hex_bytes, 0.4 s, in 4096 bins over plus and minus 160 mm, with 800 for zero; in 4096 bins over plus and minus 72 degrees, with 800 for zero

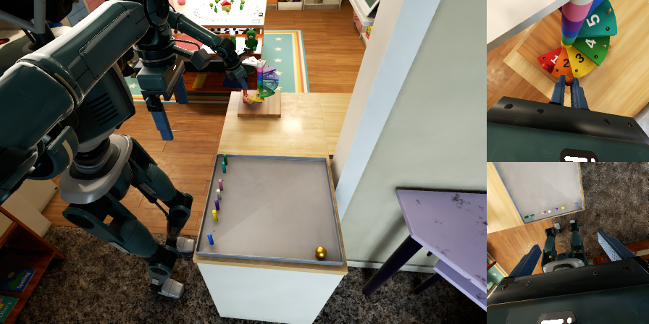R -157 332 443, 0 100 0, -10 0 -100, 110. L -23 656 1080, 33 93 16, 42 0 -91, 12. Base. Camera 801, -3 74 68, 100 4 0

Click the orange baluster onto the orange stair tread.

80080080080080080000080E7FD8A8800800800FFF800800800
